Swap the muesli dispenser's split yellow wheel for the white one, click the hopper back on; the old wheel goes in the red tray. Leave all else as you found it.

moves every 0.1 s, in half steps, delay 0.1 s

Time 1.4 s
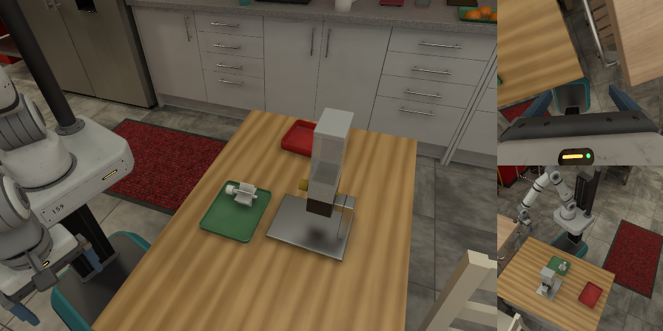C542 R413638324500600500438500421110e377514379

hold
R508496505
R519492510498498498500
R540482522496498496500
R563472536495496494500
R580466545493494491500
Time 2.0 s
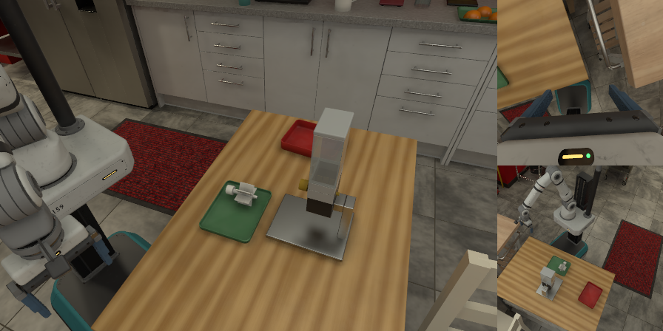C542 R419635327502600498439500421110e378514382

R590462550493494489500
R592462552495496490500
R594462552495494490500
R594462552493494489500
R592460552493494489500
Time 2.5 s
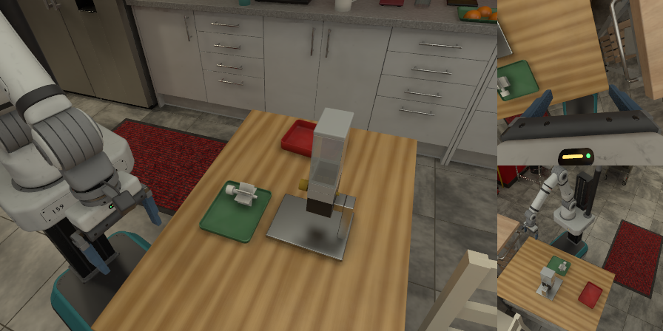C542 R444625341511599492443500418110e380511392

R592460552495494490500
R594460552495494490500
R594462550495494490500
R592460552495494490500
R592460552495496488500
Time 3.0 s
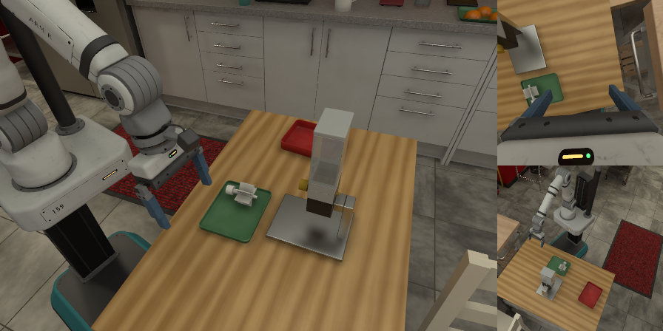C542 R469615355521597487448499415110e385511399

R592462552493494487500
R592462552493494489500
R592460552495494490500
R592460552495494490500
R592460550495494488500
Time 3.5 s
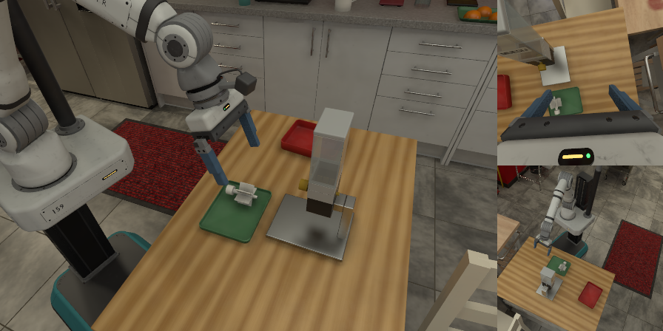C542 R494604370531594483452499412110e393513403

R592460552495494488500
R592460552495494488500
R590462550495494490500
R582464545495496490500
R565472536497496490500
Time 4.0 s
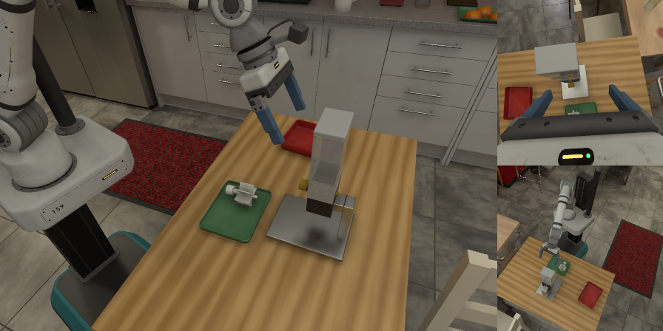C542 R519593384541589480457499410110e404519407

R544480526
R527488514498498496500
R515494509
R506496504
hold
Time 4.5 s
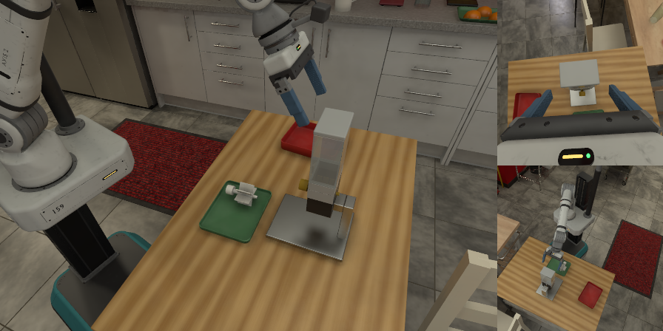C542 R529589389545587479458500409110e411522410

hold
hold
R500498500
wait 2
R500502500
R508508497
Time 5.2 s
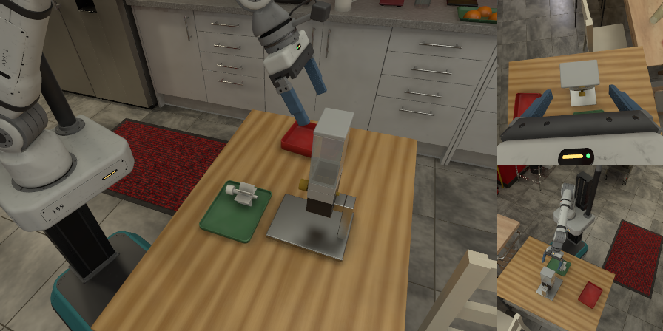C542 R529589389545587479458500409110e411522410

R519518492500498500500
R533534485
R542544480500498498500
R546552478
R544550480
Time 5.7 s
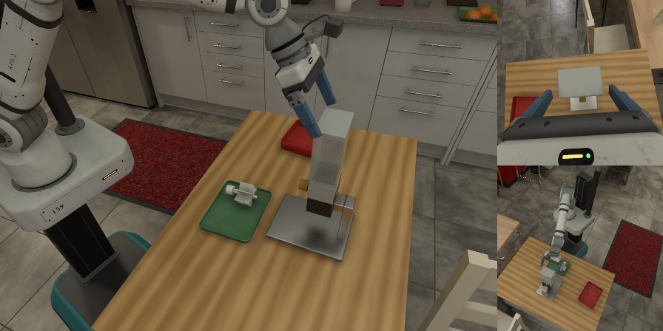C542 R535596386546587480460500409110e418528408

R536538483
R523524488500500500500
R510510495
hold
hold
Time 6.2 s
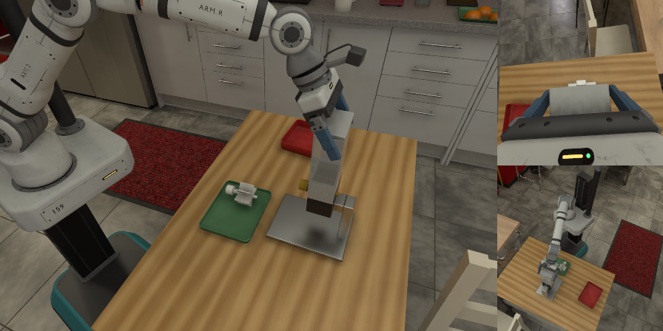C542 R543605382545587480460500408110e426536406

R498500500500500500467
hold
hold
hold
hold
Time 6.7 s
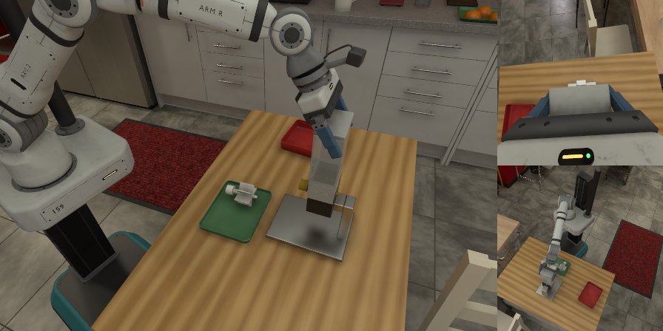C542 R543605383546587480460500408091e426536406

hold
hold
hold
R500486500
R500470500
R498450500
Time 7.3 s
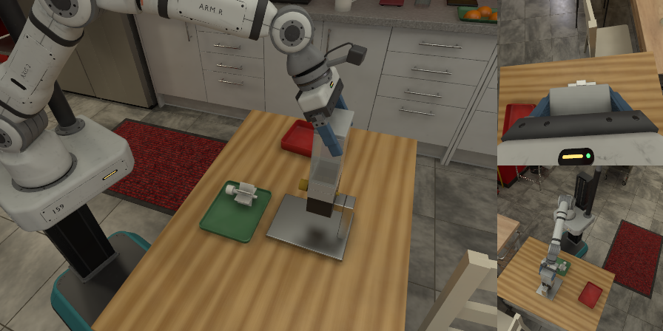C542 R544603382545587480460500408090e426536406

R494438497
R483446483
R473466464
R457484442
R446494427
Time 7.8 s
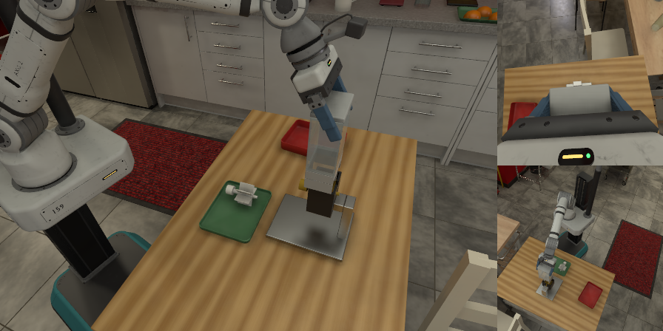C542 R539592377546587480460500408090e422532404

R439498420
R439504418
R446520427
R455542442
R471568463
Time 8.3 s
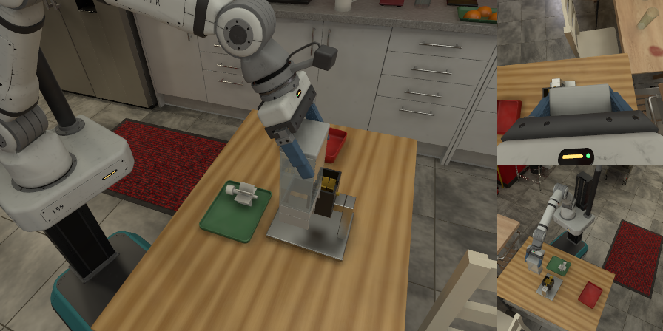C542 R524595356546587480460500408090e411525397

R486588481
R495598492
R498602498
R498602500
R500600502
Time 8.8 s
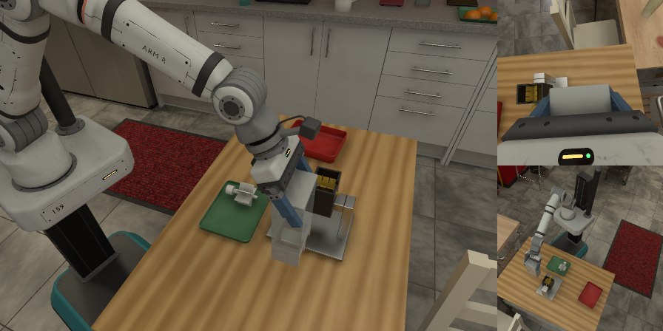C542 R521620352546587480460500408090e415528393

R500590502
R498578502
R498554500
R498534500
R500518500
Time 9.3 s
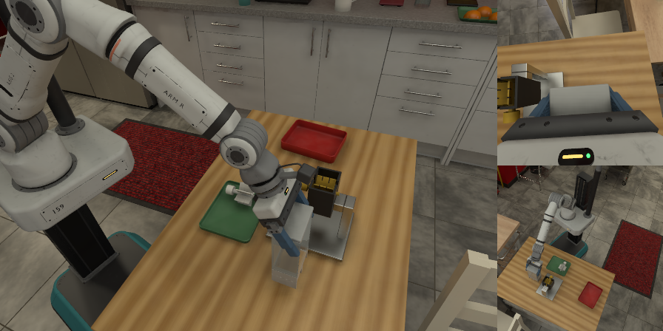C542 R521641352546587480460500408090e422536390

R500508500
R500502500
R498500502
hold
hold
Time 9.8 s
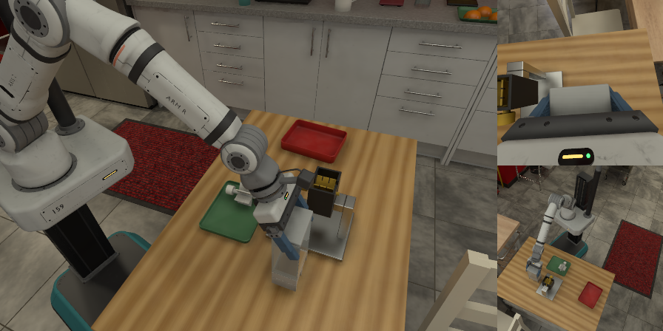C542 R521643352545587480460500408090e424538389

hold
hold
R500504500
R500510500500500500520
R500508500
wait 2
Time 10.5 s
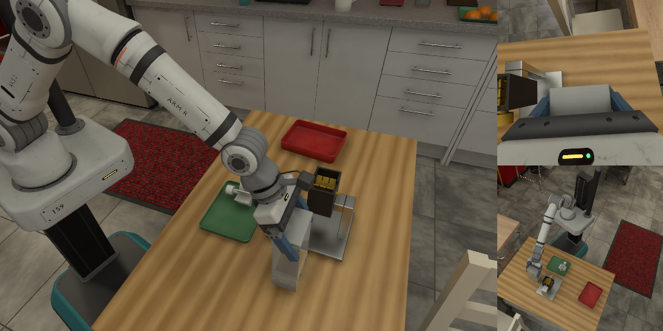C542 R521645352546587480460500408096e424538389

hold
hold
R498498500
R496488502
R492474503
R485452507
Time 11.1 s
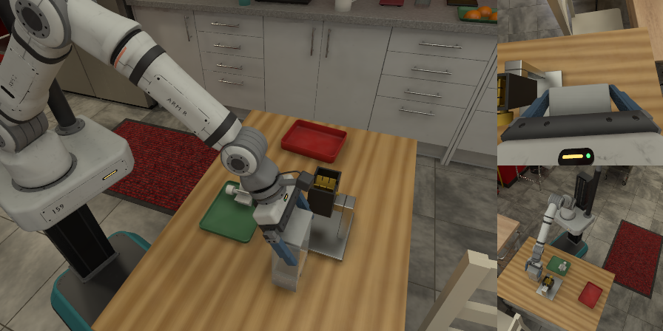C542 R521644352545587480460500408110e424538389

R479432510
R477424514
R481430516500500500460
R490456527502500502460
R500482542501500506460
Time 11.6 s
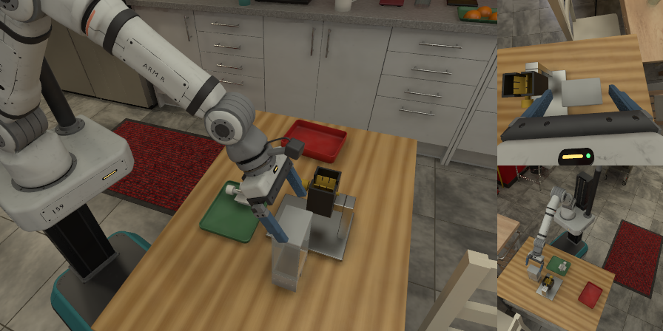C542 R516627355546587480460500408110e414528393

R515506563503500508460
R523520582505500510460
R524528590505500512464
R524528590505500512500
R521526584505500510500
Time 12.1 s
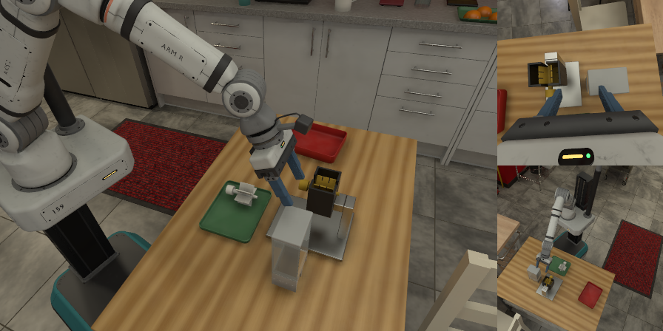C542 R520628373539591483460500408066e418529401

R518520570503498508500
R514514549503498506500
R509510533
R504506518502500502500
R501502510
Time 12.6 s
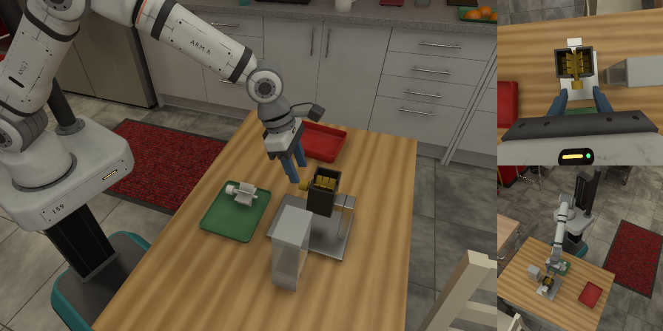C542 R524634390532594486460500408048e424533407

R502500504
hold
hold
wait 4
R502508498
R504516498
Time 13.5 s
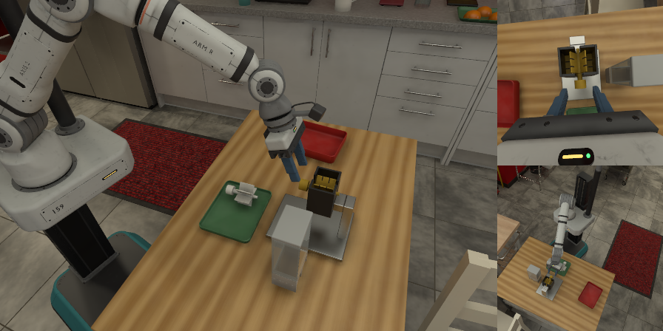C542 R524634391531594486460500408048e425534407

R508528495
R511536493500502498500
R513542493
R512540495
R510532495
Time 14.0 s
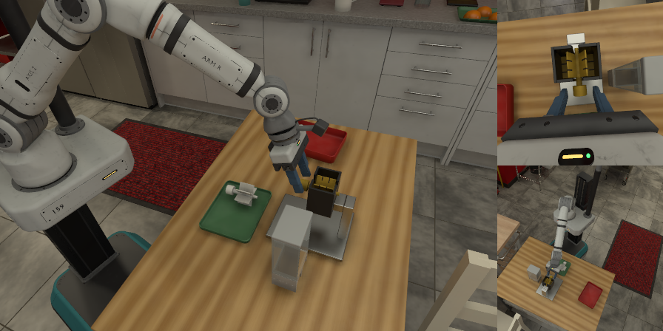C542 R527643390532594486459500409048e429539406

R506520497
R502508498
R500502500
R500500500500500500466
hold
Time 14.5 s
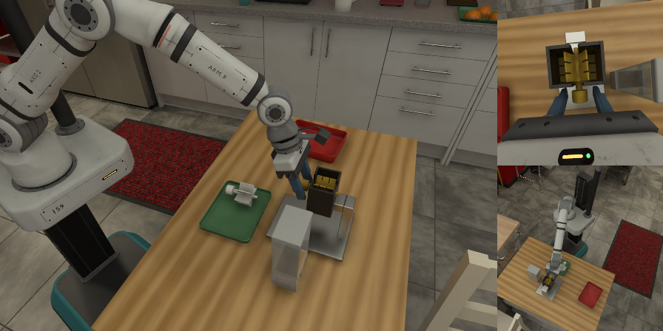C542 R528647389532594486459500409048e432542406

hold
hold
hold
hold
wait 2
R500486500
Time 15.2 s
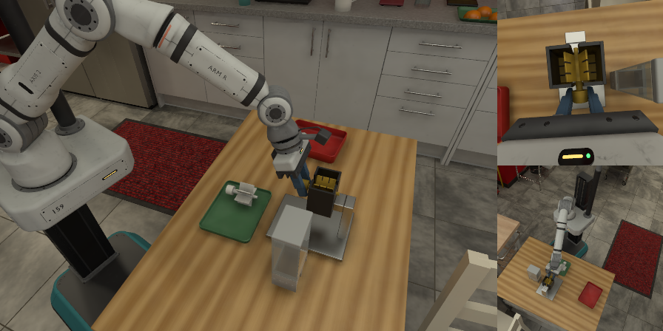C542 R528647389532594486459500409027e432542406

R500468500
R500442500
R498420500
R498408502
R500412504
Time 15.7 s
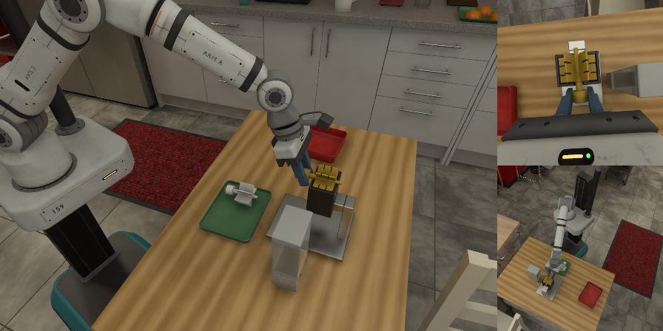C542 R528636389532594486459500409027e428537406

R503436514500498500500
R504466526500494500500
R508498549500492500500
R512524569500488500500
R513542585500486500500
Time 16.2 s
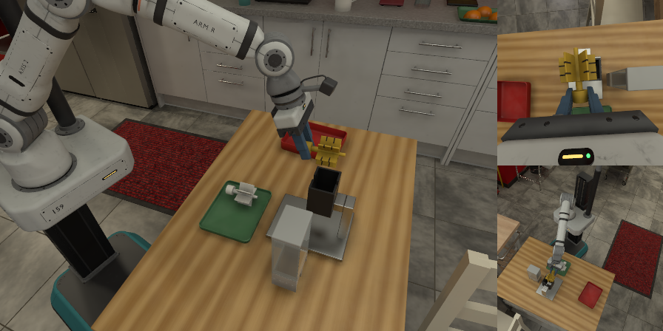C542 R529622395532594487463500407027e424533409

R514546594500484500500
R514546596500484500500
R514548596502484500500
R516548596502484500500
R516546596500484500500
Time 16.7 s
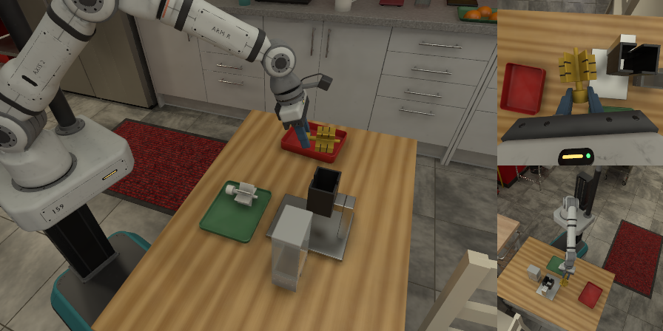C542 R533635420533594492476500403027e429539419

R514546596500484500500
R514546596500484498500
R514548596500484498500
R514548596500484500500
R514546594500484500500
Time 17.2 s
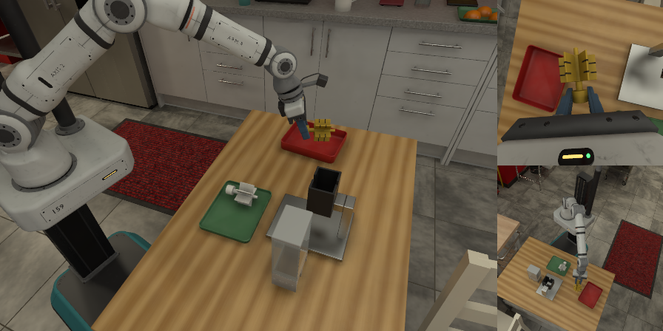C542 R536648446534594497491500400027e436549431

R512546593502484500500
R511544587502486500500
R512542573500488498500
R508534547500492498500
R504526524
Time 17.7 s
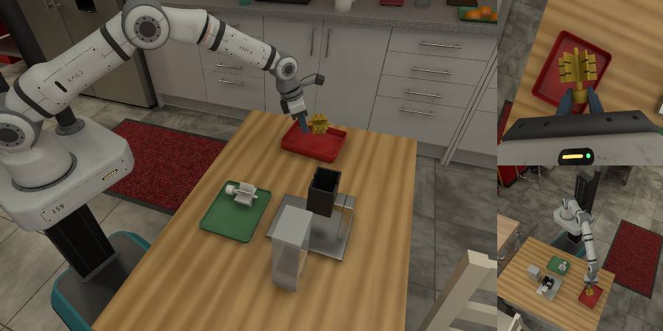C542 R540660470534594501505500400027e441563443

R501516510502498500500
R500510504
R500504500
hold
hold
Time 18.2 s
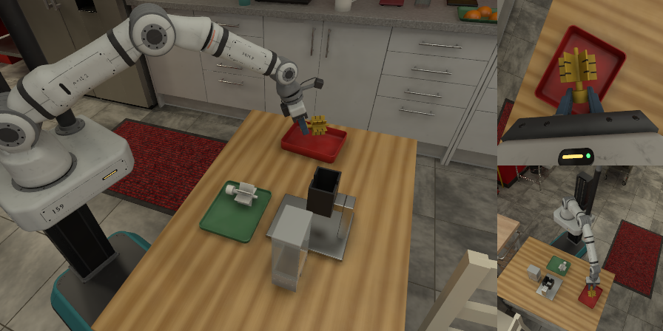C542 R540665474534594503507500400027e442567445

R498510500
R498522500
R500538500
R500546500
R500540500
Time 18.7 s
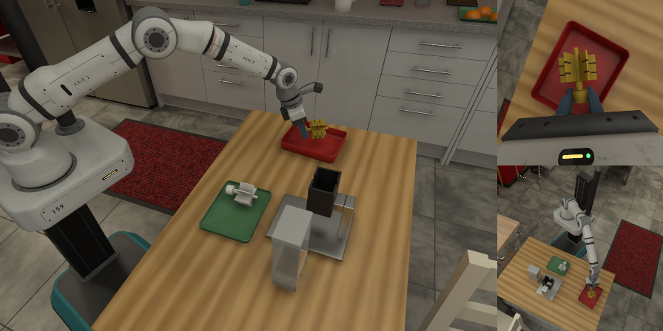C542 R540670473534594503507500400027e443569445

R500526500
R500514500
R500508500500500500522
R500504500
hold
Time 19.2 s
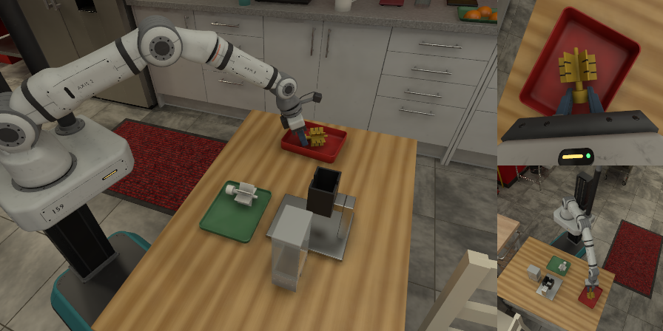C542 R540676473534594503507500400027e445573445

hold
hold
hold
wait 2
R500486500
R500470500
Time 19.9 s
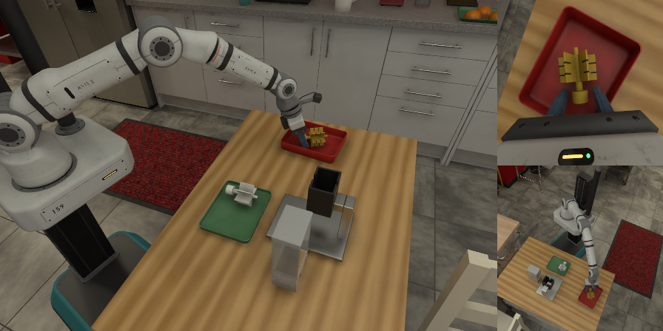C542 R540677473534594503507500400049e445574445

R498448500
R496434498
R487438487500502502500
R472456474500506504500
R452476456499510506500
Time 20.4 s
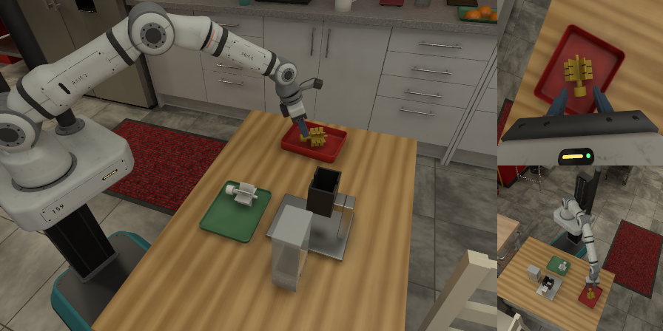C542 R539664472534594503506500400049e442564444

R435490440499514508500
R426496431499516508500
R422500429499518510500
R420500429499518510500
R422500429501516510500
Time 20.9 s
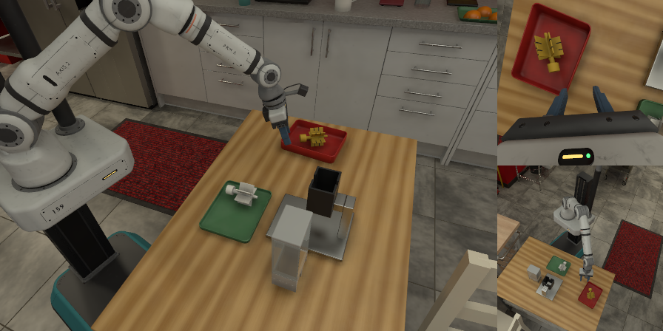C542 R522660456527596498493500400049e434548437

R422498429501516510500
R422498429501518510500
R420500429501518510500
R422500429501516510500
R422498429501516510500
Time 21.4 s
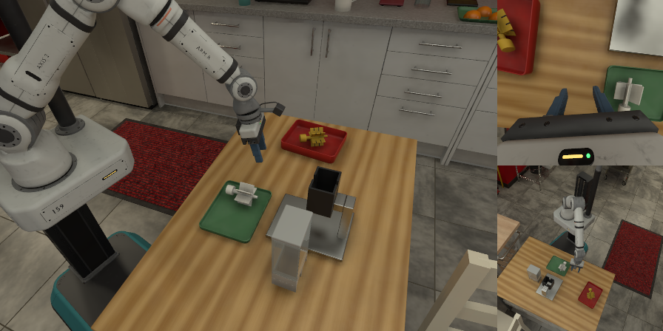C542 R500660437519598496477500403049e426536427

R424498431503516508500
R429500438503516508500
R438502447501514508500
R459508462499508506500
R476512478500504504500
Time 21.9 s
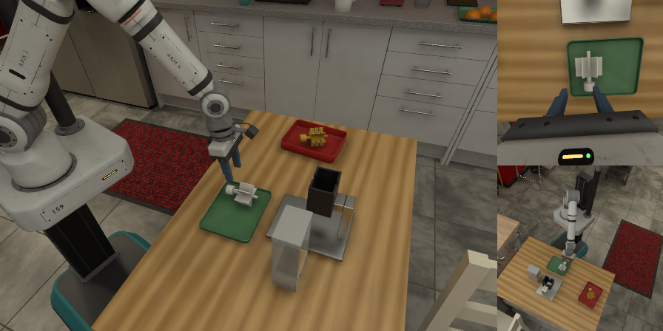C542 R481660419511599496464500407049e418528418

R489514491500502502500
R496510498
R500504500
hold
hold
